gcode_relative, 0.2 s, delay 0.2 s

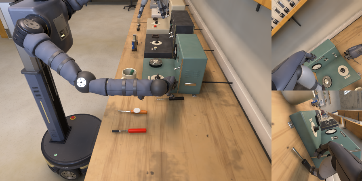R 723 -213 50, 54 27 -80, -11 96 24, 33, tips 15 23 124, 24 71 125, 6 71 125, -10 40 66, -22 39 60. L 603 -38 380, 0 0 -100, -100 0 0, 96, tips 15 12 123, 21 -106 124, 4 -106 125, -13 -107 122, -28 -104 102. Camera 606 -1004 655, -7 79 -60, 100 8 -1

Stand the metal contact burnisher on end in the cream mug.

T1 G91 G1 X0.3 Y-0.9 Z-7.2
